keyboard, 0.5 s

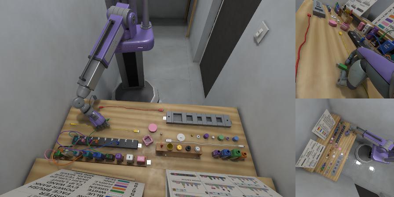R -296 891 402, 17 97 17, 70 0 -71, 10, tips 18 27 104, 18 68 106, 7 36 86, -8 31 78, -18 32 71. Base. Camera 891, -2 83 55, 100 2 0

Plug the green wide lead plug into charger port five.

> f5 w1 x7 thumb 1 5 -1 index 0 -4 -1
